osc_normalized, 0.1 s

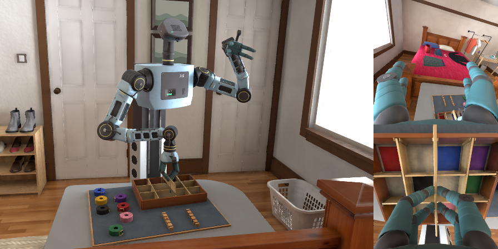R 296 -188 101, 4 -5 -100, -42 -91 3, 0, tips 19 -7 130, 19 7 130, -19 7 130, -19 -7 130. L 407 158 711, 80 -59 -13, -56 -80 21, 112, tips 19 66 131, 19 -66 131, -19 -66 131, -19 66 131. Base. Camera 1416 -1171 739, -69 68 -24, 69 72 4

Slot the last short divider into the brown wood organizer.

[0.000, 0.000, -0.010, 0.000, 0.000, 0.000, 1.00, 0.000, 0.000, 0.000, 0.000, 0.000, 0.000, 0.000, 0.000, 0.000, 0.000, 0.000, 0.000, 0.000, 0.000, 0.000, 0.000, 0.000, 0.000, -1.00, 0.000, 0.000, 0.000, 0.000, 0.000, 0.000, 0.000, 0.000, 0.000, 0.000, 0.000, 0.000, 0.000, 0.000, 0.000]
